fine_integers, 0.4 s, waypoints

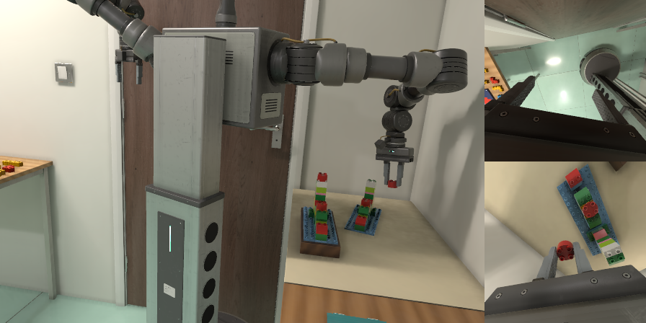R 401 -481 155, -8 -11 -99, 16 98 -12, 30. L 140 545 426, 0 0 -100, 0 -100 0, 110. Base. Camera -896 -687 496, 82 52 -24, 55 -84 6
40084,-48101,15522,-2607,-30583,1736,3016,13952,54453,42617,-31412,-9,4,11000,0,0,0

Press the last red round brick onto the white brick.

44654,-40739,17585,1682,-30073,2264,0,13988,54483,42581,-31419,-6,0,11000,6,0,-2
